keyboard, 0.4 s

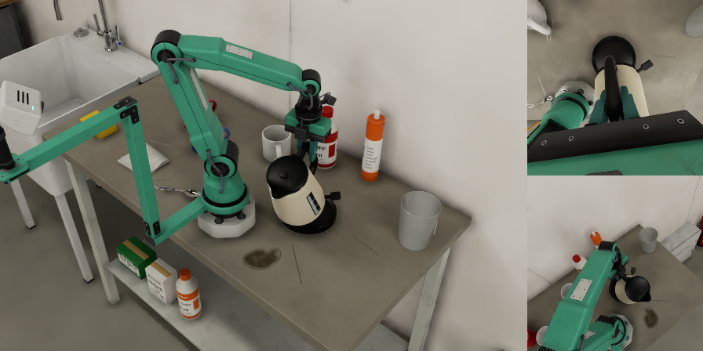R 94 969 1221, 0 100 0, 86 0 -51, 21. Camera 2152, -1 65 76, 100 2 0

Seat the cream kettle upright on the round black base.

> d14 f32 w25 x21
